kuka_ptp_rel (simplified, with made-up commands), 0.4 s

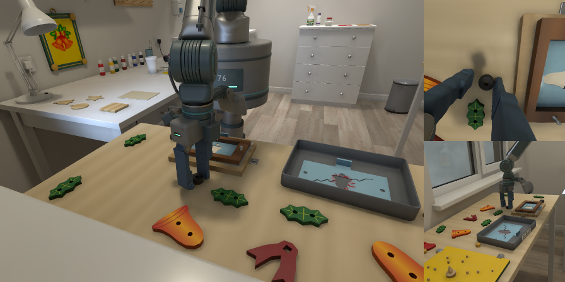R joints -5 67 72 0 41 -61, 695 57 17, 0 -1 -100, -91 40 0, 41. Torso joints 252. Base. Camera 1124 206 340, -85 -24 -47, -25 97 -3

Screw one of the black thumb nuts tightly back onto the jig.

PTP_REL {A1 0.01, A2 0.40, A3 -0.52, A4 -0.03, A5 0.21, A6 0.02}
GRIP(24.7)
